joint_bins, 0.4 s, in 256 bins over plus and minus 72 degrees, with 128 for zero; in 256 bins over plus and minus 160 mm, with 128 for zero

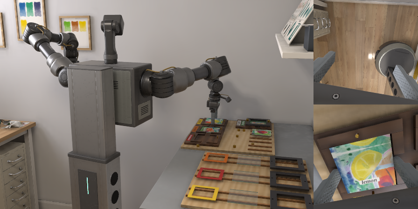R joints 99 28 -117 67 -69 16 30, 640 -319 43, 3 2 -100, -98 -18 -4, 99. L joints -11 125 10 116 -71 29 128, 377 514 231, 0 0 -100, 0 -100 0, 110. Torso joints 722. Base. Camera -1397 -983 650, 86 44 -23, 45 -89 -1

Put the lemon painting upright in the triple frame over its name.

127 126 127 125 126 130 127 221 128 128 128 128 128 128 128 255 128 128 128 128
